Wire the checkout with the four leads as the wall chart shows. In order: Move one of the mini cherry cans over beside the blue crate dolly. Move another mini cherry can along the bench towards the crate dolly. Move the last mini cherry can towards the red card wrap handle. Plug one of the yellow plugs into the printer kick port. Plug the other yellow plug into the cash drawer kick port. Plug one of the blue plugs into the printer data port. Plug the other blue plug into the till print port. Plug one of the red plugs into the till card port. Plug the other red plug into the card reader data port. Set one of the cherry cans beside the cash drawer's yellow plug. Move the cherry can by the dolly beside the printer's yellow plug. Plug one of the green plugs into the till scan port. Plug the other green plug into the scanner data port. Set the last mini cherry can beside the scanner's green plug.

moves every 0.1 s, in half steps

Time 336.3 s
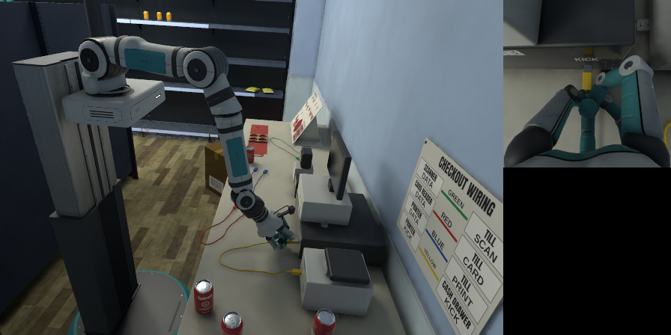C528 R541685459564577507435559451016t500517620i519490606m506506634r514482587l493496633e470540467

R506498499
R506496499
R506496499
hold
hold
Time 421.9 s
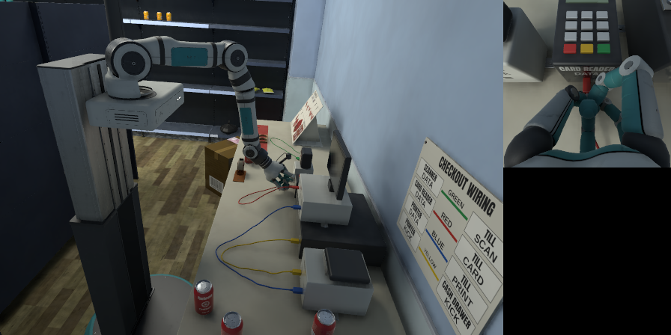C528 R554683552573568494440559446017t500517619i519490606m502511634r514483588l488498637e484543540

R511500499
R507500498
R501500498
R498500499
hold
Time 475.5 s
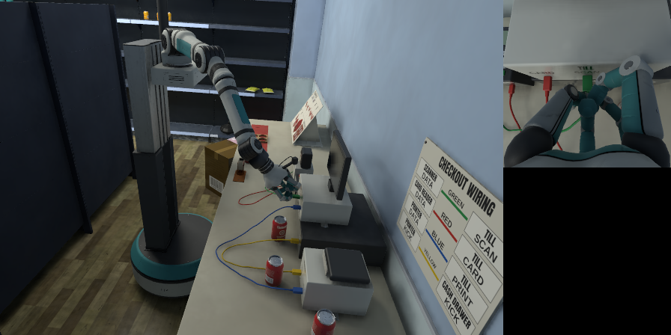C528 R548660496568573498436558450017t500516620i519490606m505510634r513482589l491500634e462550564

hold
R514494501
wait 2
R520492501
R526490500
hold
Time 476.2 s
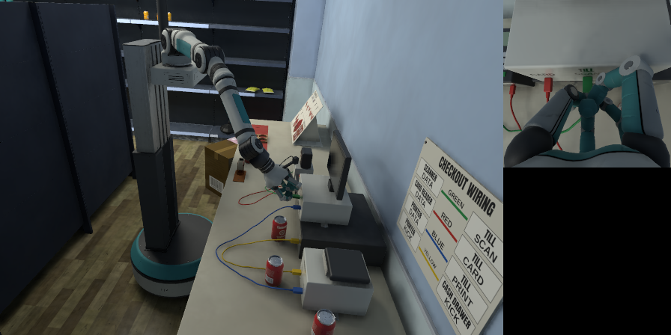C528 R548659496568573498436558450018t500517619i519490606m503512634r513482589l489502634e462550564

hold
R517496501
R512498502
R507500504
R502500504
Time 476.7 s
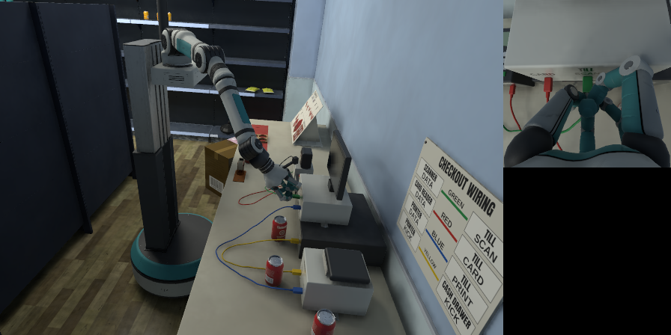C528 R548660496568573498436558450017t500516619i519490606m504511634r513482589l490501634e462550564

R499502504
R496502505
R496500505
Rl511504491
Rl511505491
hold
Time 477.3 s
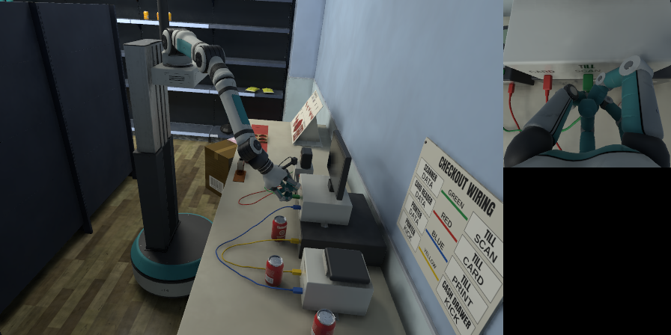C528 R547661497568573498436558449016t500516620i519490606m505509634r513482589l492499634e462549564

Rm503505502l493498505
Rm505507499l492497500
Rl492496500
Rm507509502l492495500
Rm510513508l485494508
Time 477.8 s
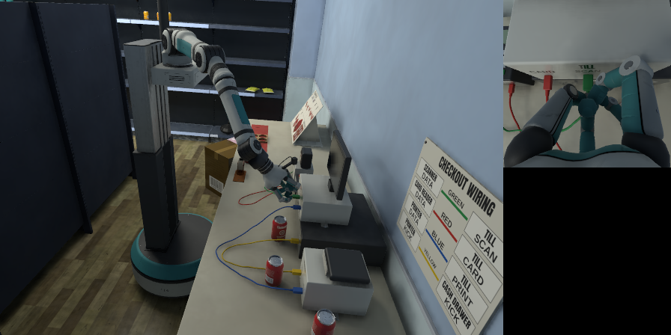C528 R547660497568573498436558449022t500515622i519490606m511516634r513482589l485496634e462549564

Rm510512507l484494508
Rm507508506l485495507
Rm504505504l489497505
Rm502503504l493498504
Rm502503504
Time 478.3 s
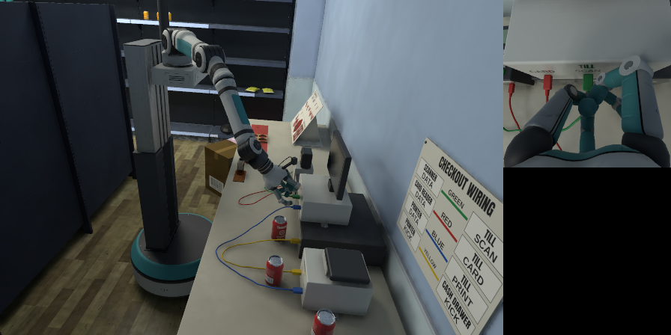C528 R547660497568573498436558449033t500516622i519490606m521529644r513482589l465489645e462549564

Rr499501504l498499502
hold
hold
R482476503r499500502
R466454506499500502500
R450444516499498502500
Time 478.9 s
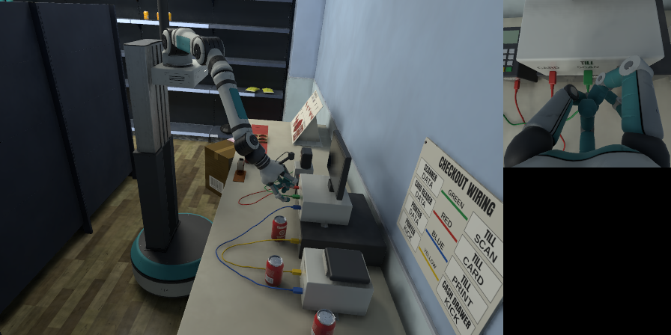C528 R543654497568573498436558449035t500516621i519490606m523531647r513482589l463488647e461542563

R436448533502494501500
R426454548502490501500
R422460563500488500500r499500502
R426464574500488500500
R436466584500488500500r500500502
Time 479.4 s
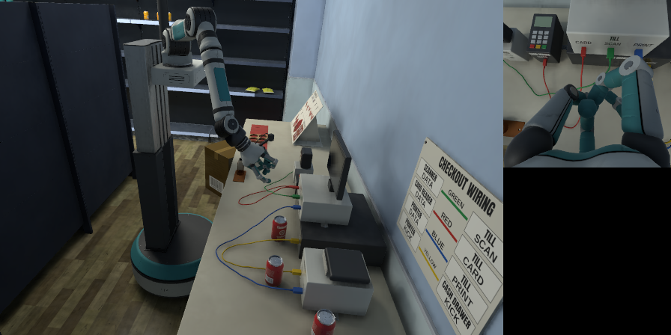C528 R524644513568573503441557443034t500516621i519490606m523531647r513483588l463488647e454517563

R452474596502488501500r500500502
R472480604503486500500
R496488608503484500500
R512494608503484500500
R522498609502484501500r499500502
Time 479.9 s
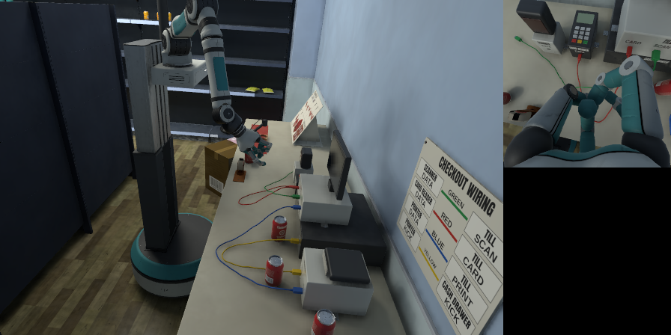C528 R521640541567573513448558437035t500515622i519490606m523531647r513482587l463488647e454503570

R525498608502482501500r499500502
R523498610502482501500
R523498607500482500500
R523498607500480500500
R523498607498478499500
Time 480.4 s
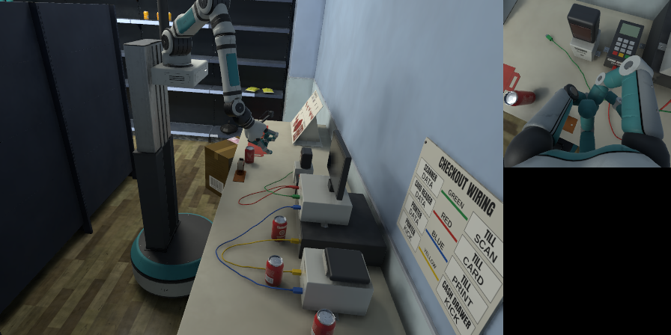C528 R528640570563574524460557429035t500516621i519490606m523531647r513482588l463488647e464499580

R524500606498478499500
R527504605498478499500
R533512602497478497500
R539520597496478499500r500500502
R548534589497478500500
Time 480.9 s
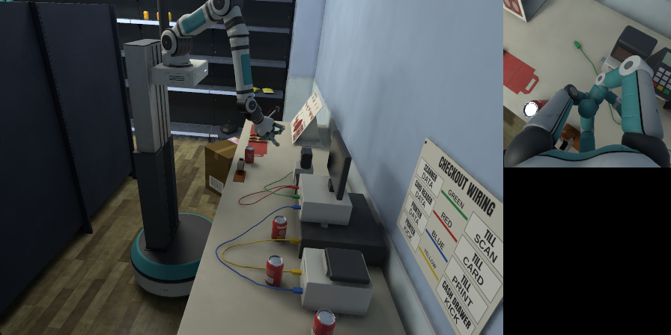C528 R537644598557575534476555420035t500516621i519490606m523531647r513483588l463488647e475499592

R557544578498480499500
R560556565500484500500
R563562552500488500500
R565568543498492499500
R569572536498494499500
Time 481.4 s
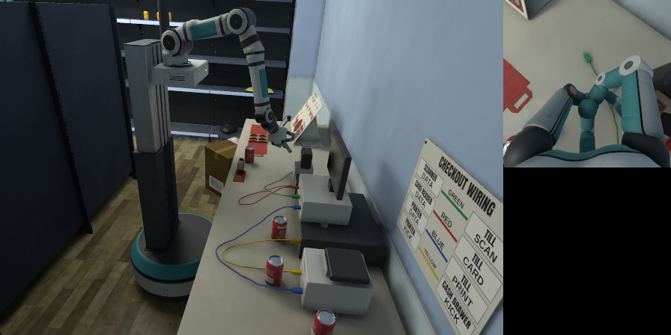C528 R555661614552575540486554417035t500516621i519490606m523531647r513482587l463488647e490516602

R569574533498494499500
R565574531498496496500
R558572527498496496500
R548566524
R532552518500500497500
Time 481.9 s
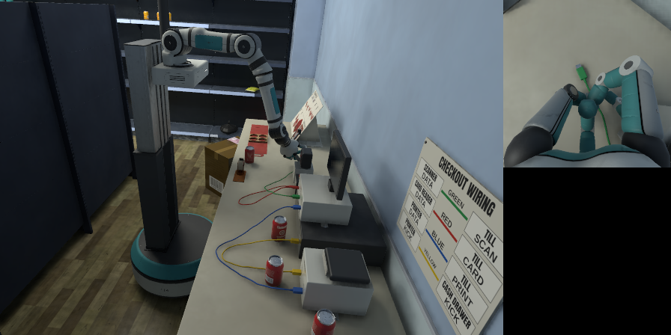C528 R570679621551575542490554416035t500516621i519490606m523531647r513482588l463488647e497540609

R517538511
R506518502
R500504500
hold
hold
hold
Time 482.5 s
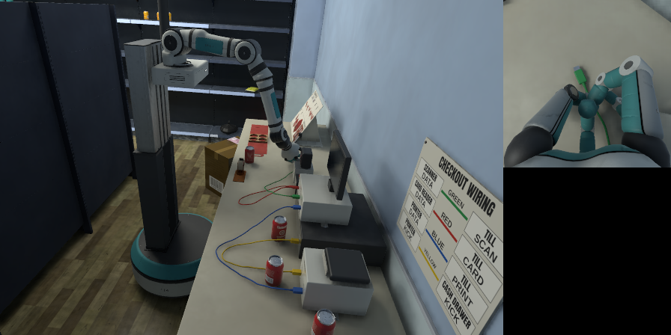C528 R573685623552574542490554416035t500516621i519490606m523531647r513482588l463488647e498546610

hold
hold
R498498496
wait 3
Rl501500500
hold
Rm499498499l502501500
hold
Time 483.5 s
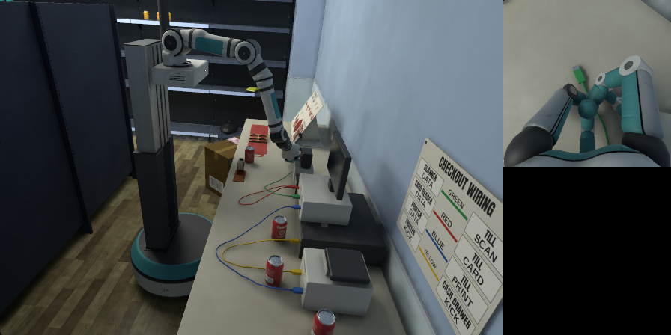C528 R573685622552574542490554416034t500516621i519490606m522530646r513482587l464488647e498546610

Rr499500502
Rm499499499l502501499
Rm499499499
Rm499499499
Rm499499499l502500499
Rm499499499
Rm499499499
Rm499499499l502501499
R500498500m499499499
R505500509500494500500m499499499
R512504517500490500500m499499499l502501499
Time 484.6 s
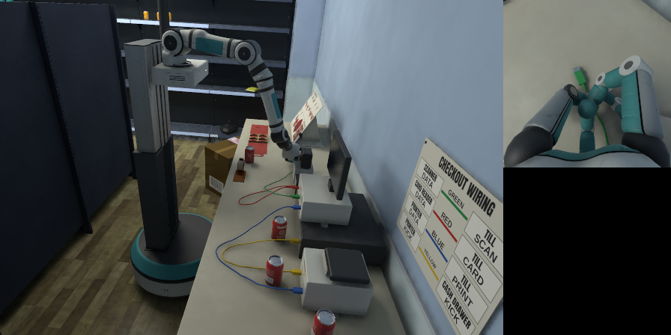C528 R574685624551574543493554416031t500516621i519490606m519527643r513482587l469490645e498547611

R511508515m499499499
R508508509500498500500m499498499
Rl502500499
R499500502r500500502
Rm499499499l502500499
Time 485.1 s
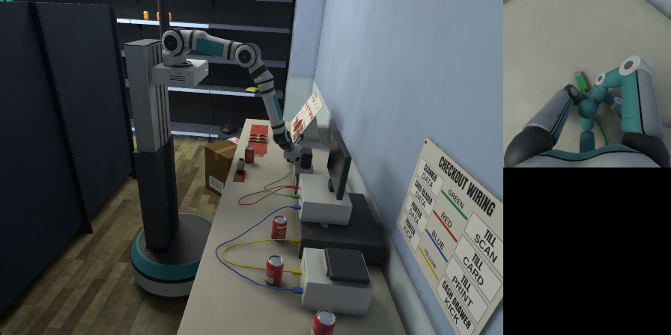C528 R575687625550575544494554416030t500516621i519490606m518525642r513483588l471490643e498550612

Rm499499499l502501499
R500500500m490487493r499501506l516505492
R502514501l516505492
R500526503m491488493l515505491
R499524502m492489494l513504492
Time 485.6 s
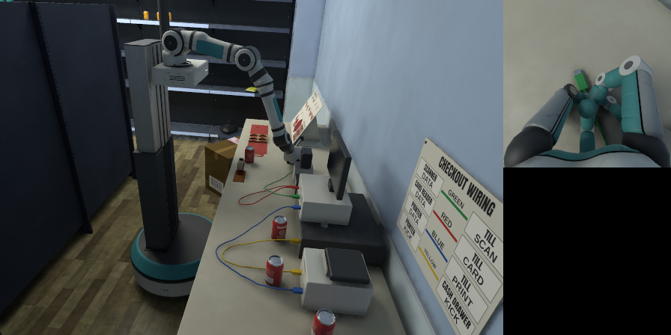C528 R576691626550575544494554416019t500516621i519490606m509512635r513483588l488496634e498554612

R500512500501500498500m493490494l512505493
Rm493491494l511504494
Rm491491493l511504493
Rm490492491
hold
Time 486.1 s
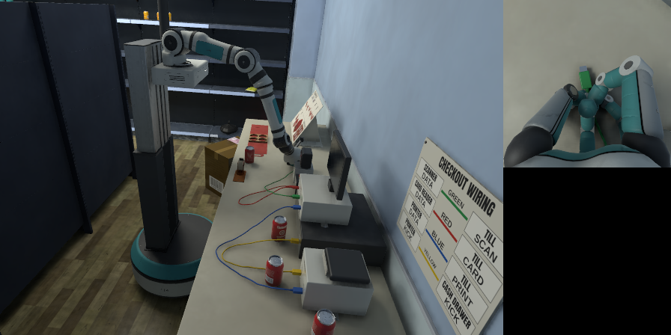C528 R576692626550574544494554416015t500516621i519490606m507506634r513482588l494497633e497556612

Rl510505491
hold
hold
R497496503502500501500
R496490502
R494482501
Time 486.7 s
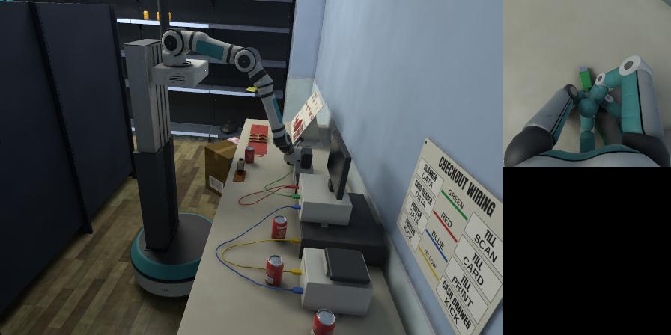C528 R576691626550574545494554416015t500516621i519490606m507506634r513483589l494497633e498555612

R494474498
R495464496
R494456495
R493458496
R493464496
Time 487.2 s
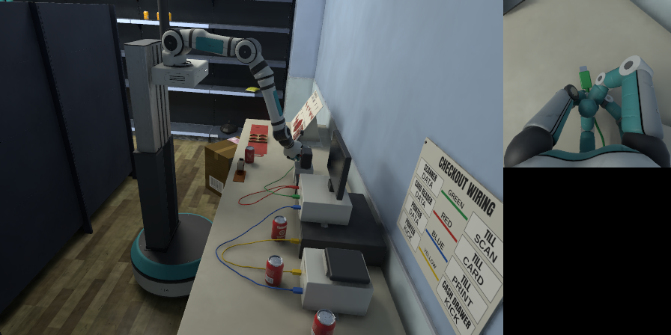C528 R575681625550574545494554416015t500516621i519490606m507506634r513483589l494497633e498545611

R494478498
hold
hold
hold
R494496495495502509500
R486494491490504515500
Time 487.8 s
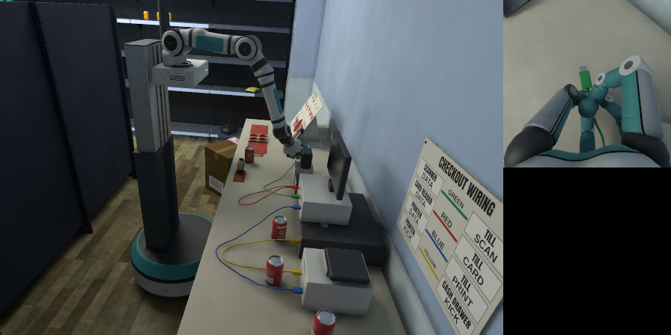C528 R574680624548576544492553416015t500516621i519490606m507506634r513483589l494497633e498542611

R482492490485508521500
R476494491481510523500
R476492488477512522500
R473494488475514521500
R475492487474516515500
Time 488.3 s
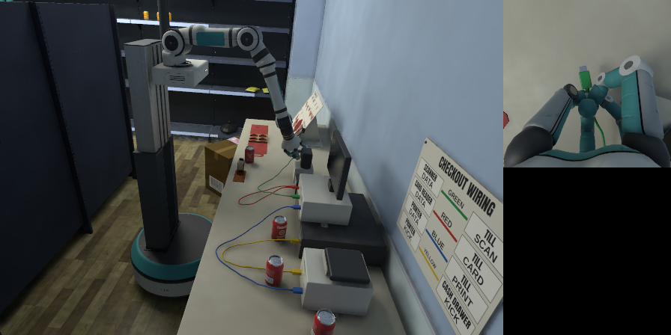C528 R568679621535590524474534410015t500516622i519490606m507506634r513483588l494497633e499532617

R475492487473516511500
R472494487472516508500
R469494487475516505500
R472494487477514499500
R473496488480512496500
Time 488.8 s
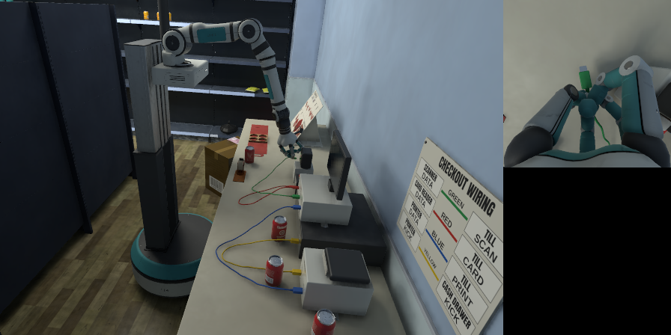C528 R562677617532595497460511409015t500516621i519490606m507506634r513483589l494497633e499525625

R470496486482512493500
R467496486483512489500
R466496485486514486500
R469496485490514484500
R470494483492514481500
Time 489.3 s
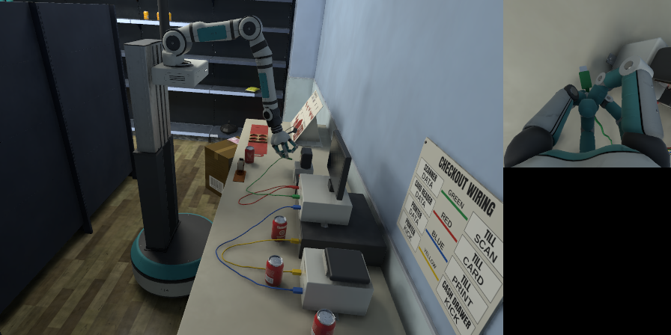C528 R555676613540590480450503414015t500516621i519490606m507506634r513483589l494497633e499523628

R470494483497514479500
R470496483502514478500
R471496481506514477500
R471496481510514475500
R473496483516514474500
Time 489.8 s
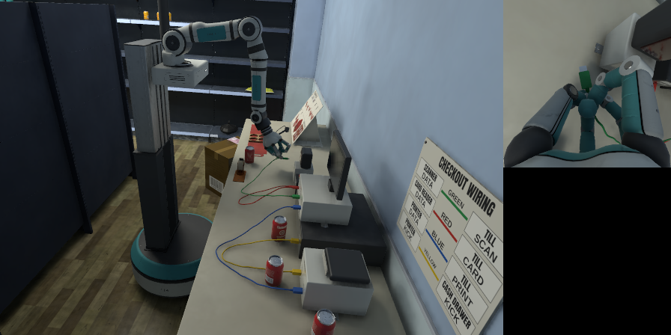C528 R548675608555580477441517421015t500516622i519490606m507506634r513483588l494497633e499524625

R474496484518514476500
R474496484519514477500
R476496485523512478500
R477496487525512479500
R478498482524514481500
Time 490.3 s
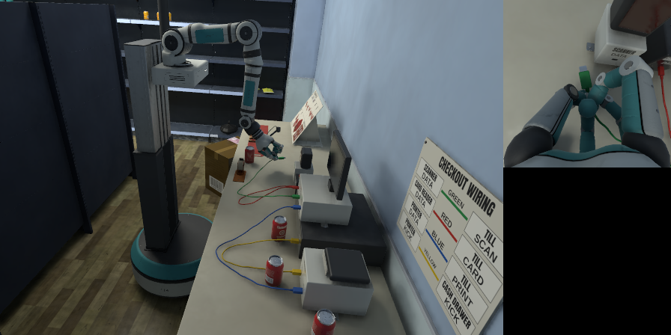C528 R542674605568571484438545435015t500516621i519490606m507506634r513483589l494497633e498527615

R481502479525514482500
R489512463522518489500
R501526439514524501500
R518532432508524506500
R526536444504518508500
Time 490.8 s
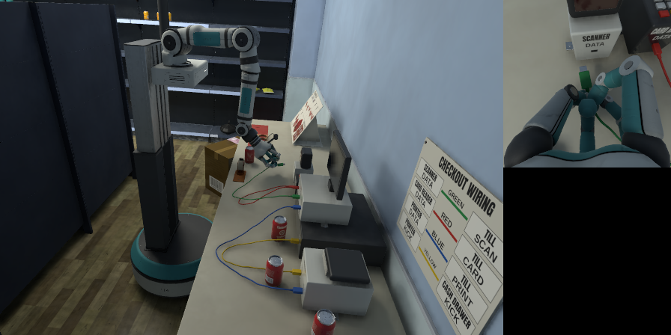C528 R542679593570570482431558456015t500516621i519490606m507506634r513483589l494497633e495534605

R531530463501510508500
R530522483499504504500
R521512497
R509504502
hold
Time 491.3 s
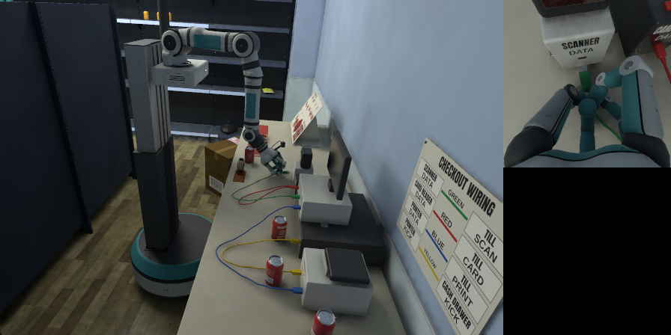C528 R548685588566572479427555459015t500516621i519490606m507506634r513483589l494497633e496538605

R498498499
hold
hold
R500498500
R507500498501502498500
R512502495500504497500
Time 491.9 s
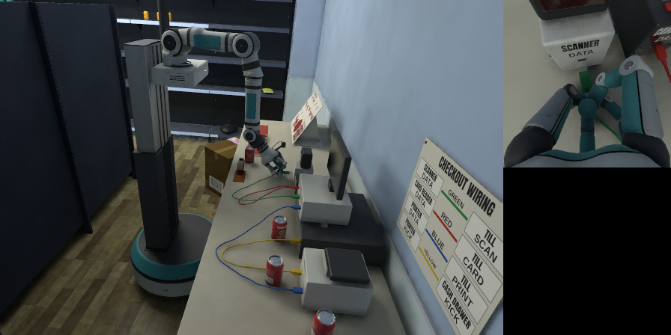C528 R550685587566572479427556460015t500516621i519490606m507506634r513483589l494497633e496539605

R508500496
R501498498500502500500
hold
hold
hold
R499494502499500507500
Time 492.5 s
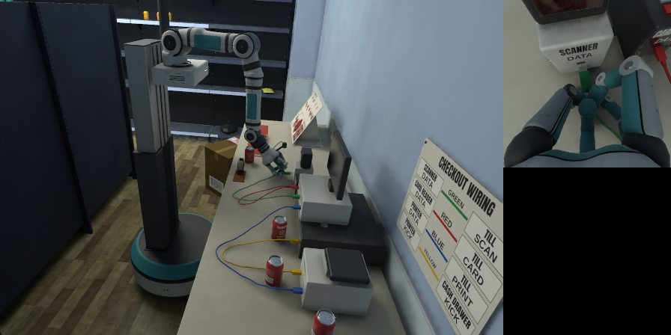C528 R550685587566572478427556461015t500516622i519490606m507506634r513483588l494497633e496539606

R502492501500498513500
R503496500501498506500
R503502500499500494500
R503502500
R506500499
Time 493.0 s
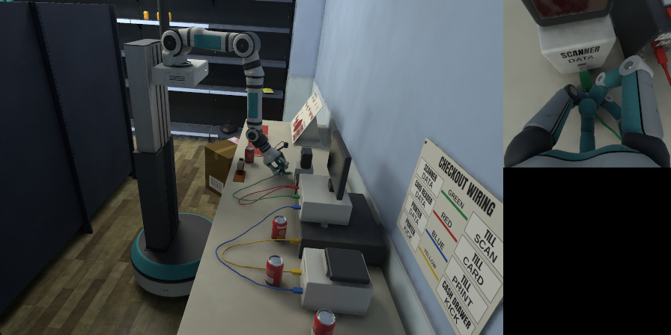C528 R551685587565573478426554460015t500516621i519490606m507506634r513483589l494497633e496539606

R506498499
R506498499
R507496498
R508494499
R508494499
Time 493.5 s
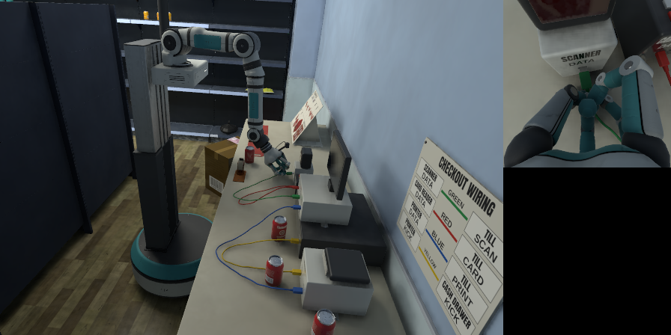C528 R553685587564573478425554460015t500516621i519490606m507507634r513483589l494498633e496539607

hold
hold
R507492498
R507488498
R507486498
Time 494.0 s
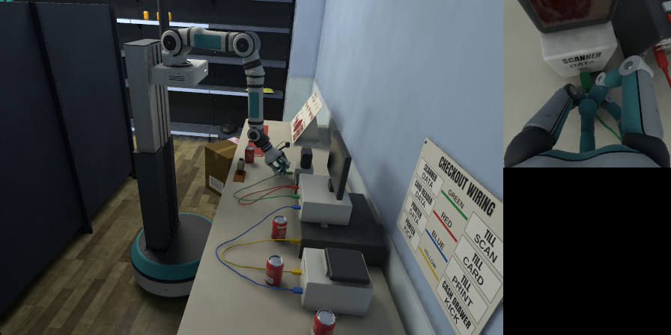C528 R553684587564573478425553460016t500516621i519490606m507508634r513483588l493498633e496538607

R507488498500498497500
R510490498500490497500
R514490496500482497500
R519490495498478496500
R519492495498478493500r499500504
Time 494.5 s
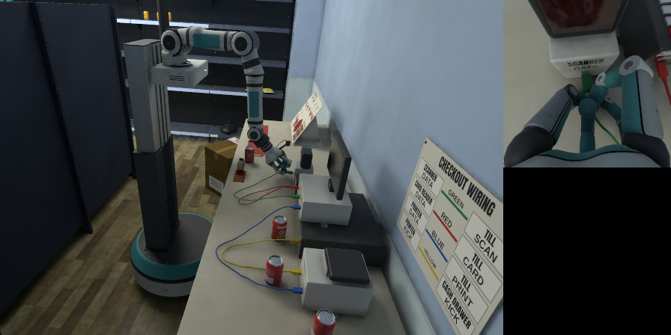C528 R554683587567573485431554452016t500516621i519490606m506508634r513483589l493499633e495537604

R522492495500486490500
R525490495500494487500
R524492496
hold
hold
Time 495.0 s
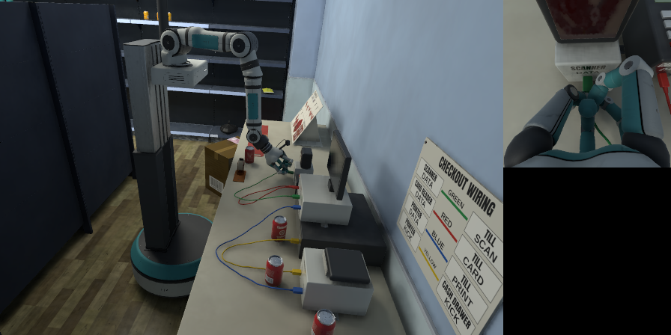C528 R555682587571569489437558448017t500516620i519490606m505510634r513483589l492499633e494539601

hold
R519494495
R524494496
R528494494
R531494494
